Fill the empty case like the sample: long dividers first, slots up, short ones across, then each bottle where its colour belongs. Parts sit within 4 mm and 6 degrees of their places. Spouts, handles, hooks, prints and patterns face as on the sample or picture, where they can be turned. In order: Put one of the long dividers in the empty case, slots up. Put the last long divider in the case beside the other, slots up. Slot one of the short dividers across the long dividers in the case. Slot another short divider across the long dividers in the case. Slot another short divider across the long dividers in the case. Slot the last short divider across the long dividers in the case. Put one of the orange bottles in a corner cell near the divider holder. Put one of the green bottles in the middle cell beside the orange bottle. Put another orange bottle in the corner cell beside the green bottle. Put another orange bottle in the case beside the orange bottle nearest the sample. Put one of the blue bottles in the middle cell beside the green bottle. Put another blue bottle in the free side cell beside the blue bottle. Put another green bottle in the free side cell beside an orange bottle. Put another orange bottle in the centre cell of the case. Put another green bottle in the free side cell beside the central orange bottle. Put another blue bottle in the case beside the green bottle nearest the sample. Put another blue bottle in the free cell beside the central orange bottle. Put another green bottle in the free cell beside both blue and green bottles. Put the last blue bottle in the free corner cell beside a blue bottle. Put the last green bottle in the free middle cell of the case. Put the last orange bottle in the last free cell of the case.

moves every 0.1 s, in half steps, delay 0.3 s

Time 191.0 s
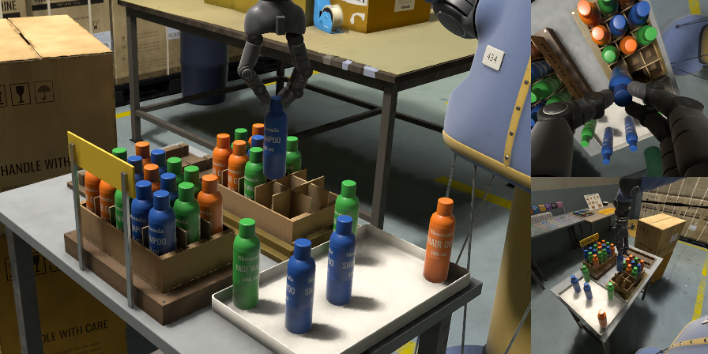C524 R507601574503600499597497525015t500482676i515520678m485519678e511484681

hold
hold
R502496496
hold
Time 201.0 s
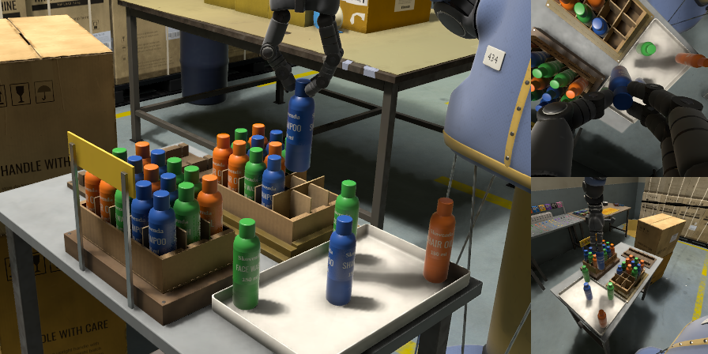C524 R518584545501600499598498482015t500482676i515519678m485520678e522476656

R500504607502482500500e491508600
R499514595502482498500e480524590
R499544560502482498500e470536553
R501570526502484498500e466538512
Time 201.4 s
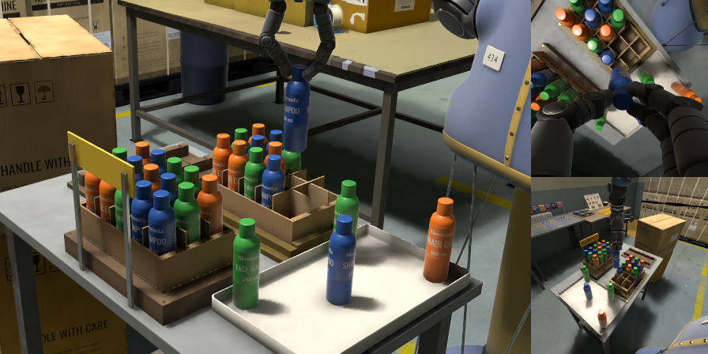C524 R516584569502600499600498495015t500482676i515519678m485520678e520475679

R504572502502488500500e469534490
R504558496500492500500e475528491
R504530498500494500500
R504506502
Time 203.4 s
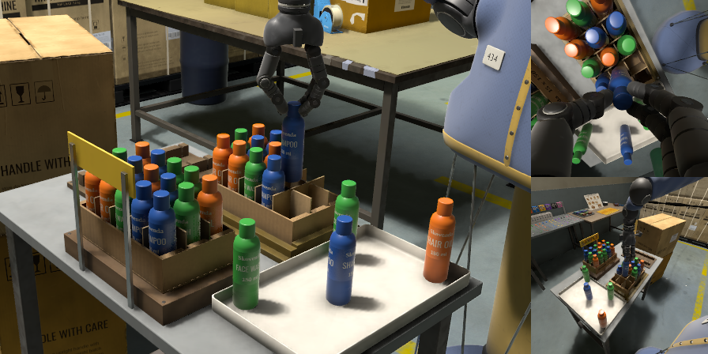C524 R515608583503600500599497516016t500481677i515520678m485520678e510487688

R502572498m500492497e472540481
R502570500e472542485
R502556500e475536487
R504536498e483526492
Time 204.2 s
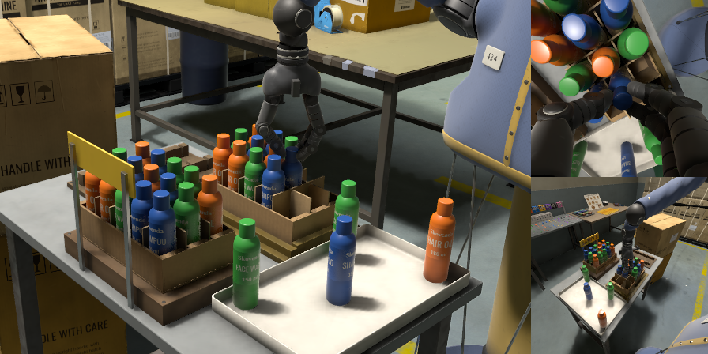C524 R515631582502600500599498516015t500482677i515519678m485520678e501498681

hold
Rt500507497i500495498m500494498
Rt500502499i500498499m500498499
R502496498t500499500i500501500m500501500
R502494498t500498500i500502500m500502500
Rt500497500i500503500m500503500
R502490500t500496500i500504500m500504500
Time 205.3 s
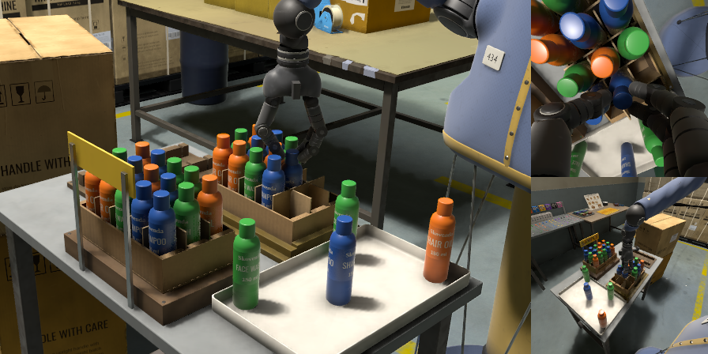C524 R515631583502600500599498516023t500478677i515522678m485524678e501498681

R572490420502502500500e510490411
R574496416e509498408
R574500420500502500500e510502413
R569500425498502500500e512502417
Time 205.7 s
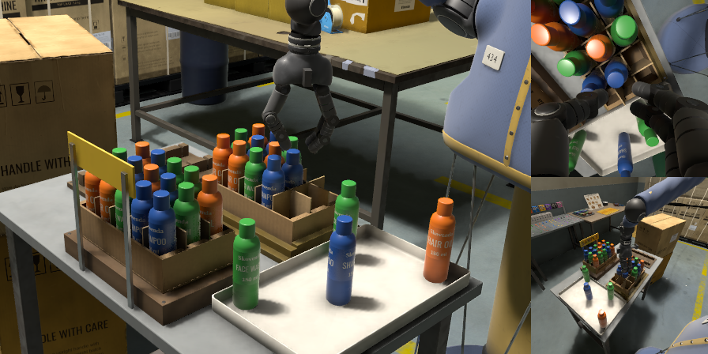C524 R521624576500600499599500516030t500473677i515526678m485526678e505493675

R559506440e508508430
R543510457e504510450
R523508476
R509500491
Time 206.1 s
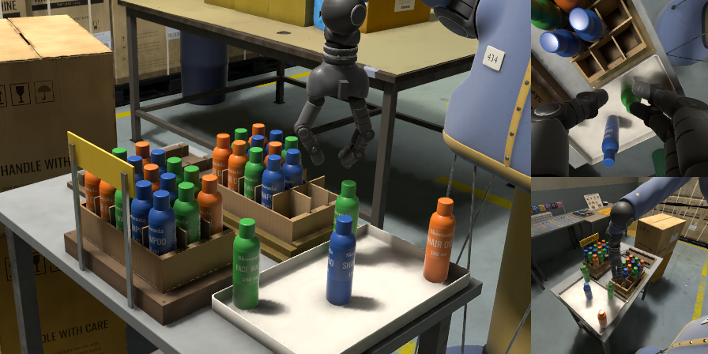C524 R536624560500600500599500514030t500473677i515526678m485525678e508492655

hold
R502496500500502500500
hold
R502498498500500500500
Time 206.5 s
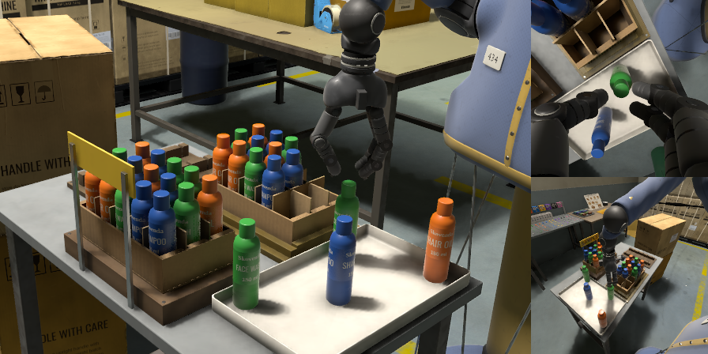C524 R542626554500600500599500514030t500473677i515526678m485525678e509493648

R502502498
R502518498
R504536498
R504544498
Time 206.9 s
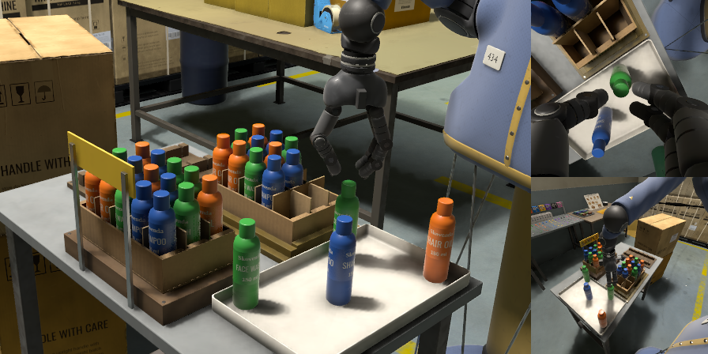C524 R542626554501600500599499514030t500473677i515526678m485525678e509493648

R502540498
R502522500
hold
hold
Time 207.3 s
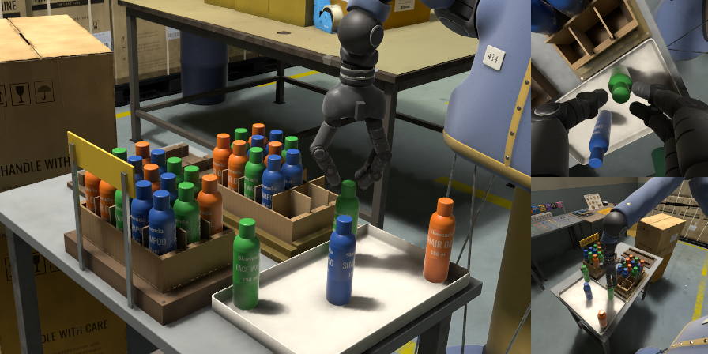C524 R542632554501600500599499514030t500473677i515526678m485525678e507497645

hold
hold
hold
hold
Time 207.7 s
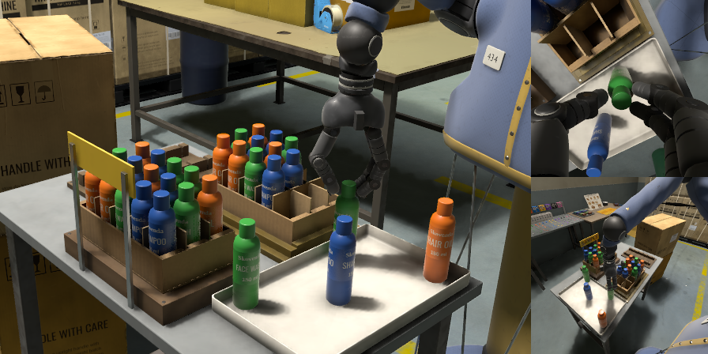C524 R542635554501600500599499514030t500473677i515526678m485525678e506499645

R504498502
hold
R502498500
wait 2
Rt500506500i500495500m500495500
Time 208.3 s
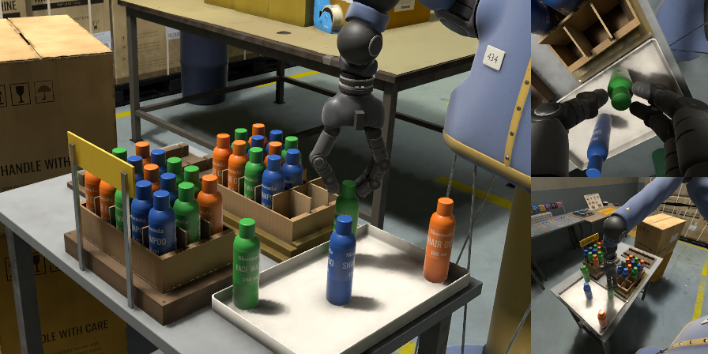C524 R542635554501600500599499514030t500473677i515526678m485525678e506499645

hold
Rt500506500m500495500
Rt500506500i500495500m500495500
Rt500501500m500499500
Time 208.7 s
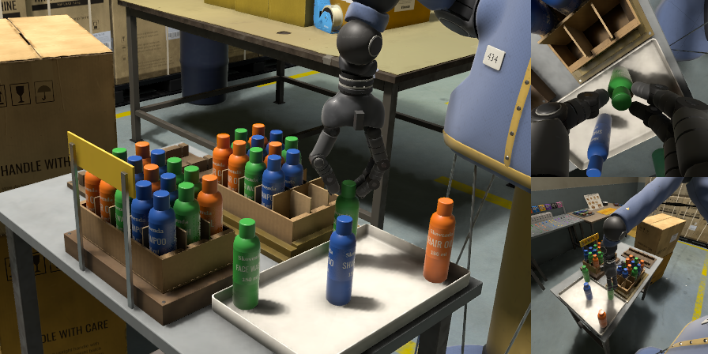C524 R542635554501600500599499514025t500476677i515524678m485523678e506499645

Ri500495500
Rt500503499i500499500m500498499
Rt500507498i500498499m500495499
Rt500510496i500497498m500494498
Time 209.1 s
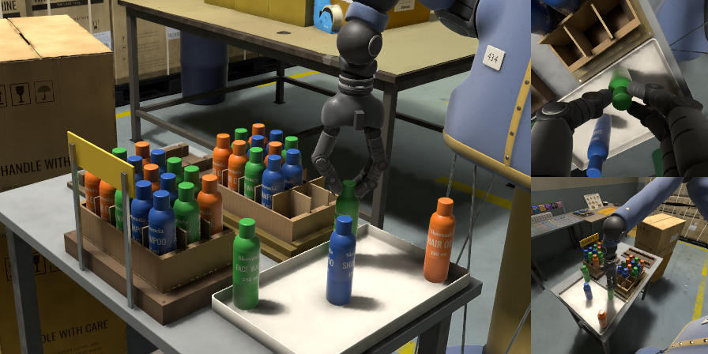C524 R542635554501600500599499514018t500479677i515519678m485521678e506499645

Rt500509497i500496498
R504482500i500495498m500493498e505490507
R504454500e514472518
R502424500e519460530
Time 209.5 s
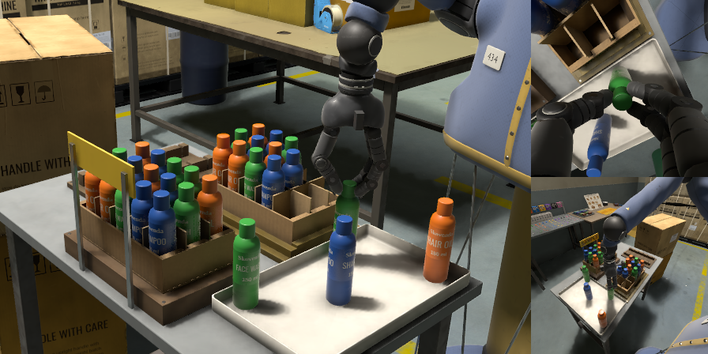C524 R542635554501600500599499514016t500481677i515519678m485520678e506499645

R502404502e524452539
R500394504500502498500t500509497i500494498m500492497e527450543
R497392510t500510496i500493498m500491497e529450550
R492398521e526454557
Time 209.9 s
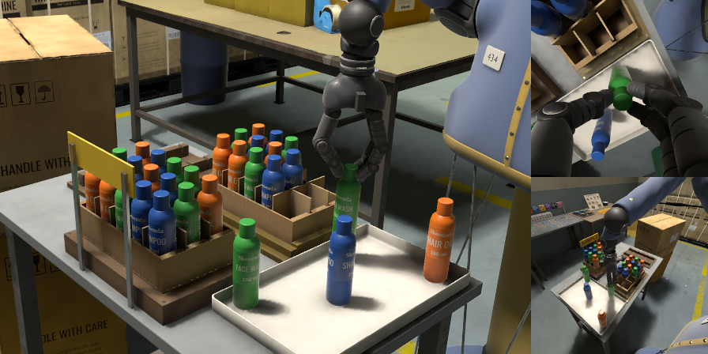C524 R542625554501600499599500514016t500481677i515519678m485520678e509494648

R485406539e522458569
R477422558e517468582
R469446575e508484591
R462470586502500498500e499498597
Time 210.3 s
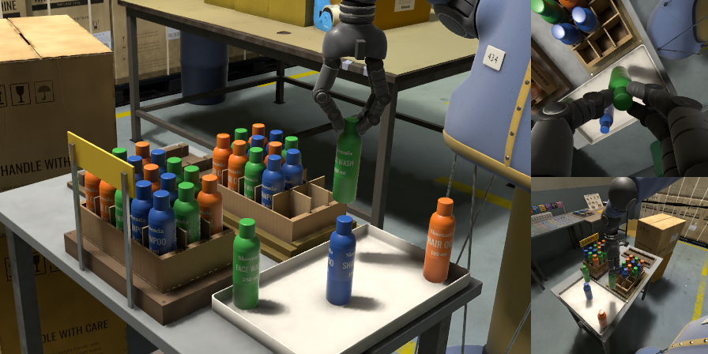C524 R540603558501600499599499513015t500482676i515519678m485520678e515483659

R459486592e495506598
R461502590e491514594
R466514587502502500500e490522587
R474528569e486526565
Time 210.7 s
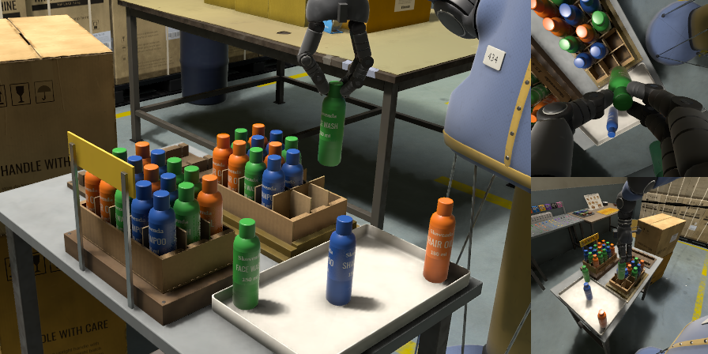C524 R533593575502600499599498513015t500482676i515519678m485520678e517478679

R485540539e482526530
R497536512502500500500e483520504
R502518500e490512499
Re496504504
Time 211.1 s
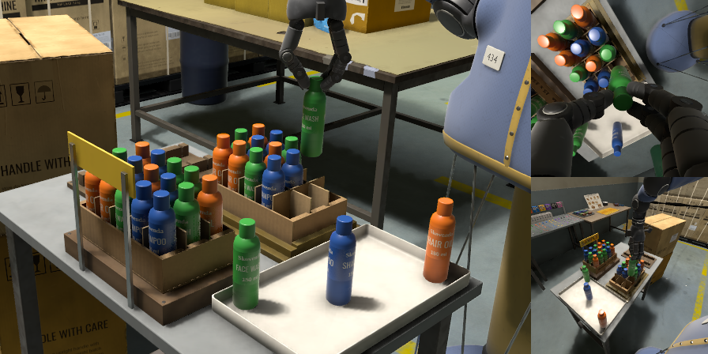C524 R525598591503600499599498512015t500482676i515519678m485520678e515482697

hold
hold
hold
R502516498500494500500
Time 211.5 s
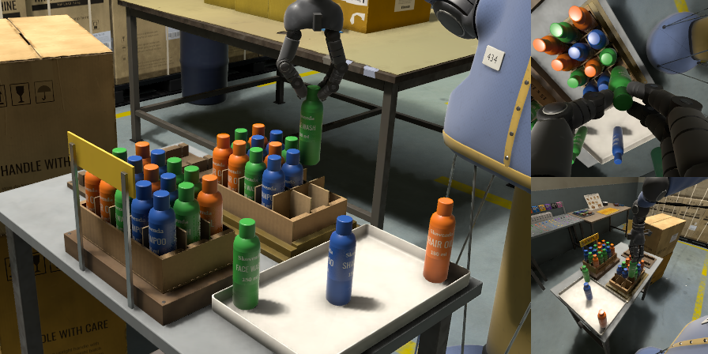C524 R525602592503600500599497512015t500482676i515519678m485520678e513484697

R502534500500490498500
R500540500
R502536500
R504538498e483520494
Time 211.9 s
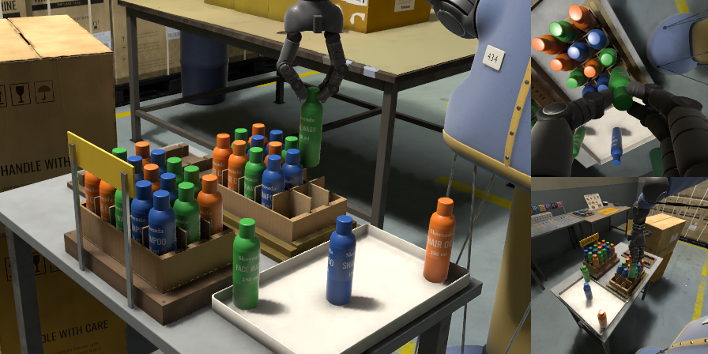C524 R525604592503600500599497515015t500482676i515519678m485520678e512485697

R504546498e481522492
R504560498e476530485
R504572500e468542484
R504570500e470542484
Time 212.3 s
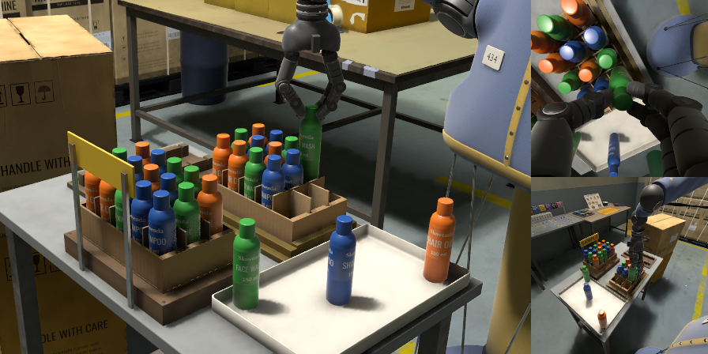C524 R524613592504600500599496516015t500482676i515519678m485520678e508489695

R502558498498498502500e475536487
R502538498
R504524500
R504510500500500500500
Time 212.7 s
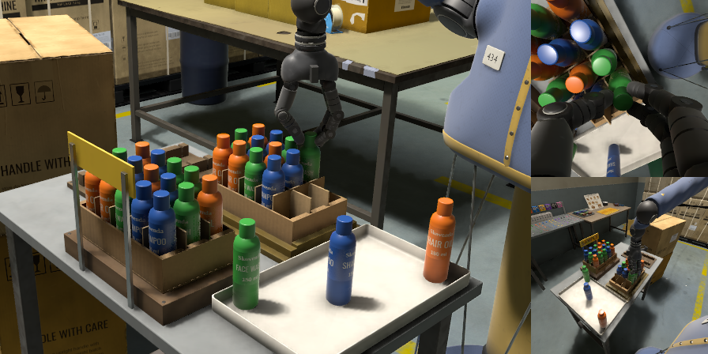C524 R524628592504600500599496516015t500482676i515519678m485520678e503496690

hold
hold
Rt500507498i500494498m500493498
R502496498t500502499i500498499m500498499
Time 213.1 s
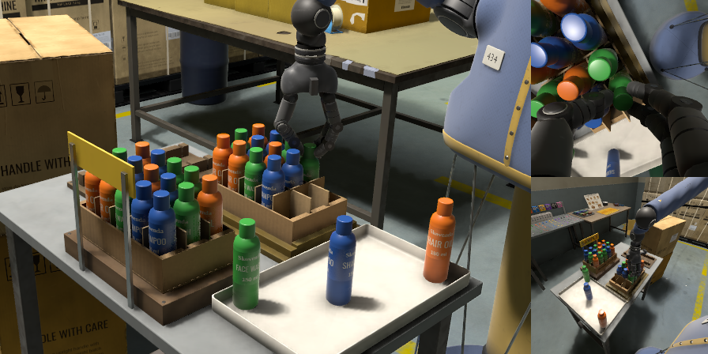C524 R524633592503600499598497517015t500482676i515519678m485520678e500500689

Rt500499500i500501500m500501500
R504496498t500498500i500502500m500502500
R504494498t500497500i500504500m500503500
R502490498t500496500i500504500m500504500
R502472500500500504500t500494500i500505500m500505500
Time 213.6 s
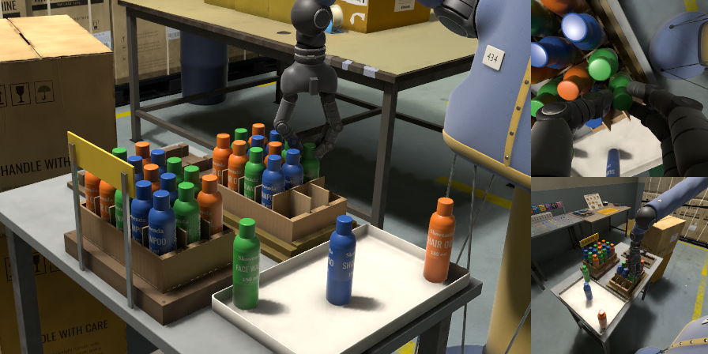C524 R524632592503600499598497517018t500480677i515520678m485521678e500500689

R505456493499500506500m500502500
R511460457502502504500i500502500e514472463
R516476417502504502500e507482418
R517490389502504500500e502494396
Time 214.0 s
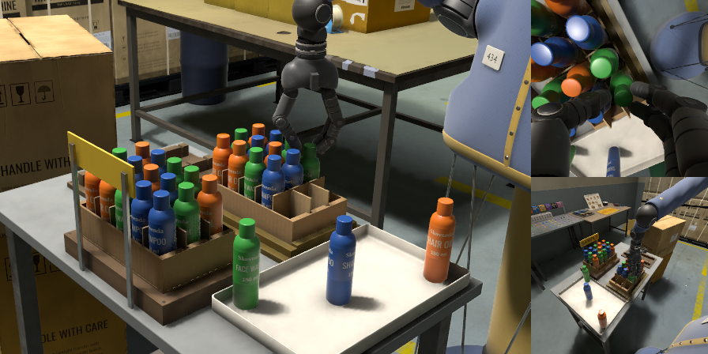C524 R524629592502600499599498517028t500475677i515525678m485526678e501499689

R519496385500504500500e504502394
R521496390498504500500e508504398
R521496392498506502500e509506400
R521496390e512510399
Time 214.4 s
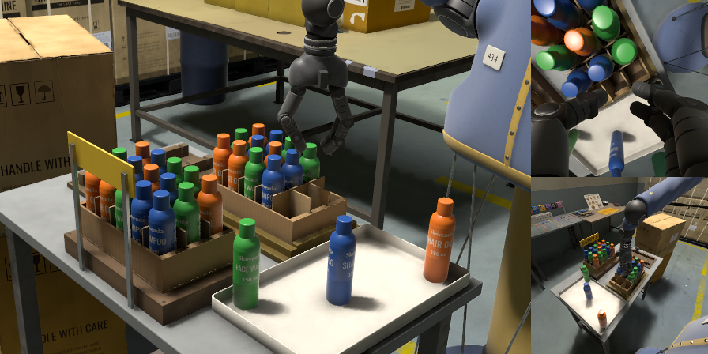C524 R527625574501600500599499515030t500473677i515526678m485526678e504494674

R521498388498504500500e516512399
R519498389498504500500e519514404
R518500393498504500500e521516406
R520500396498504502500e525518408
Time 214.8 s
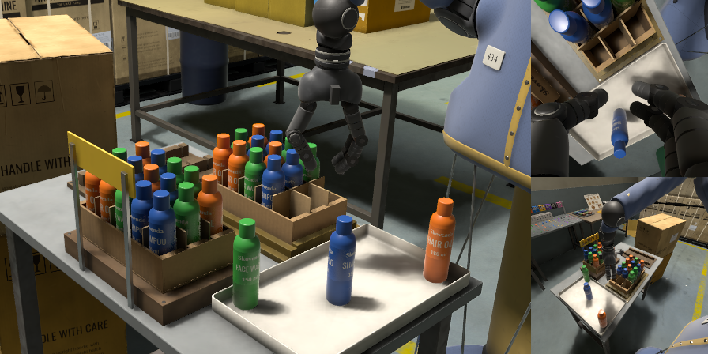C524 R532624551501600500599499512030t500473677i515526678m485526678e507494652

R518500399498504502500e526518412
R516504417498504502500
R513506437
R508504467
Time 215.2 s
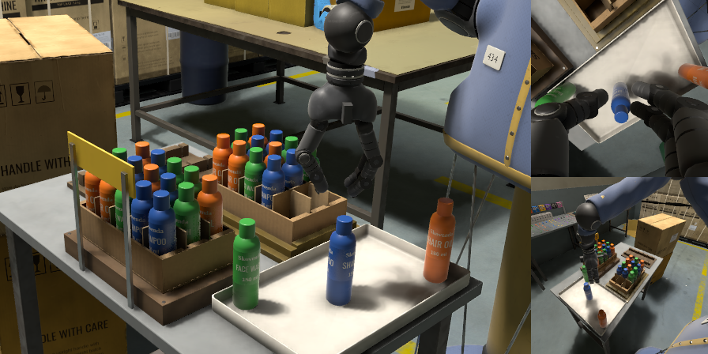C524 R535625528501600500600499508030t500473677i515526678m485526678e513496631

hold
hold
R502498500
R502502498
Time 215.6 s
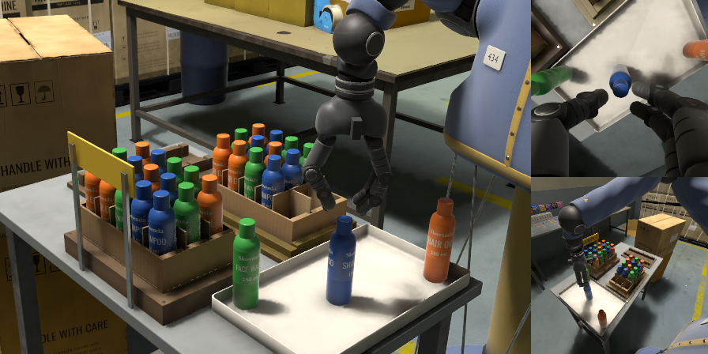C524 R537626517501600500600499507030t500473677i515526678m485526678e517499619

R502518498
R502536498
R504544500
R504540500500502500500
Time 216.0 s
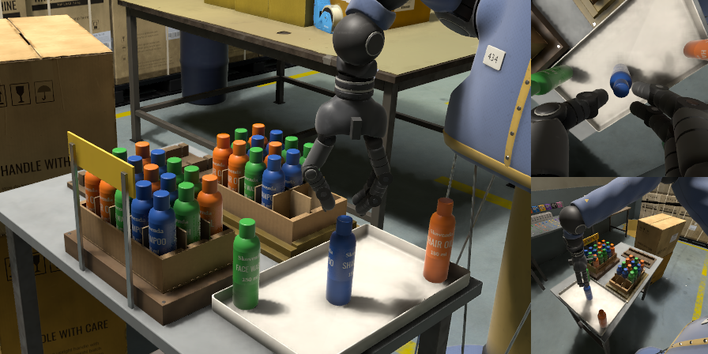C524 R537626517501600499600500507030t500473677i515526678m485526678e517500619

R504522500
R502506498500500500500
Re502500496
hold
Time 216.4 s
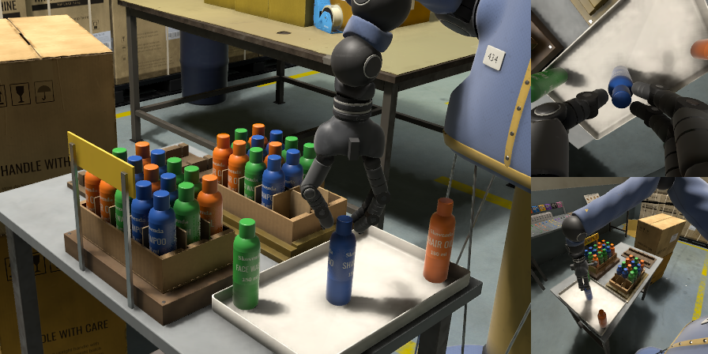C524 R537635517501600500600499506030t500473677i515526678m485526678e515505617

hold
Rt500505500i500496500m500495500
Ri500495500m500494500
Rt500505500m500494500
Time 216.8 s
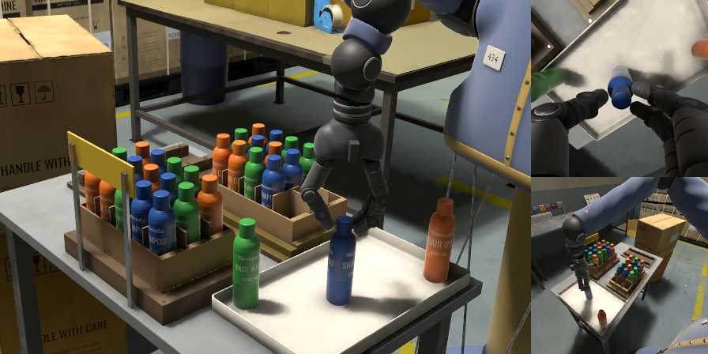C524 R537635517501600499600499506030t500473677i515526678m485526678e515505617

R504498500t500505500i500495500m500494500
Rt500505500i500495500m500494500
Rt500501500i500495500m500499500
Rt500504498i500499499m500497498
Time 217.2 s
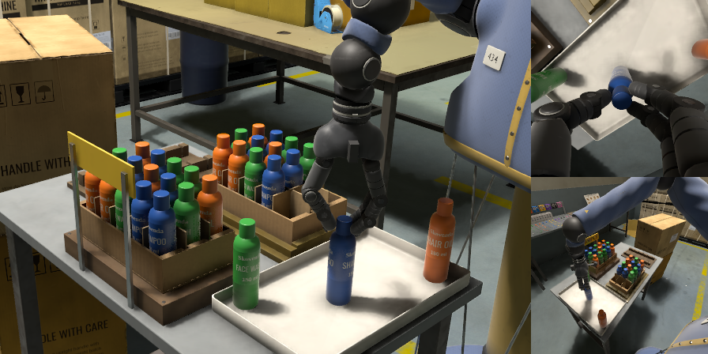C524 R537635517501600499600499506020t500478677i515521678m485520678e515505617

Rt500508497i500497498m500494497
Rt500510496i500495497m500493497
Ri500494498
R502492498m500493498
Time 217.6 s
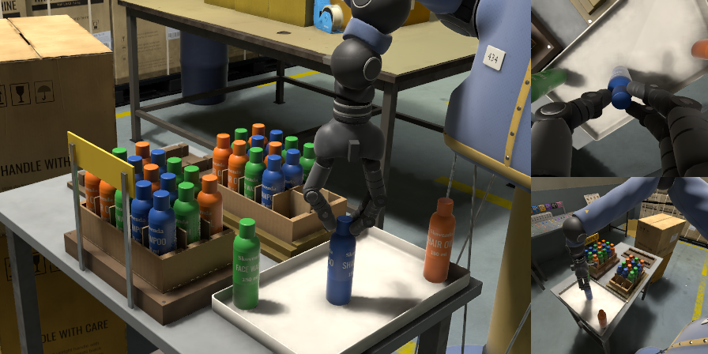C524 R537635517501600499600499506018t500479677i515520678m485519678e515505617

R502468498500498500500i500494498
R502438500500494500500t500509497m500492498
R502418502500482500500i500493498e524450519
R501410506500468500500e532440522
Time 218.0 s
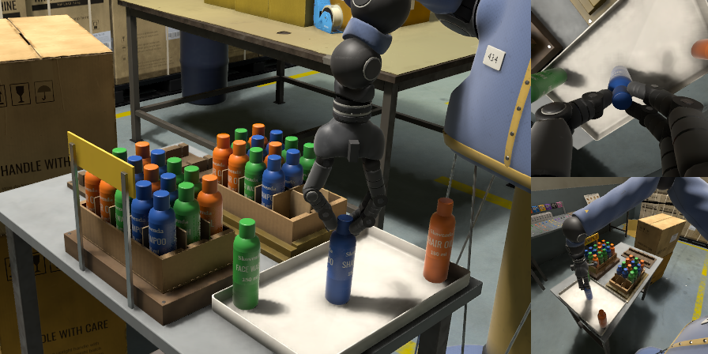C524 R537635517501600500600499507016t500480676i515520678m485519678e515505617

R496416514502462500500m500492497e529444526
R494424521502462500500e525450531
R489436529502462500500e520454537
R486444537500462498500e515458544
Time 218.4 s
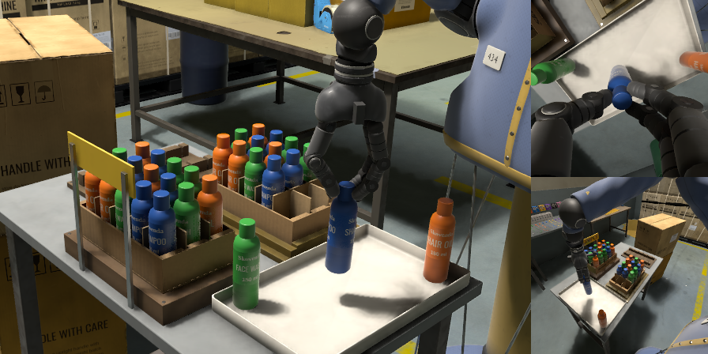C524 R537618519501600499597499523016t500480676i515520678m485519678e519495621

R480452548500462498500
R477462558502462500500
R474476567502462500500
R471486575502462498500
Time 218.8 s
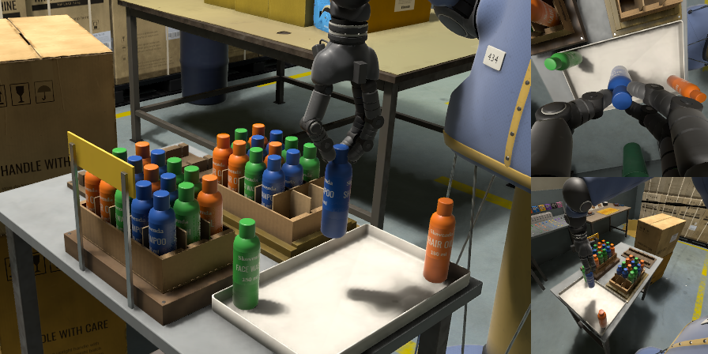C524 R534605525501600500587499549016t500480677i515519678m485518678e524484630

R466492583502462498500e492482572
R464494586500462500500e495482576
R466498589500462500500e495484576
R468498585502462500500e496488572
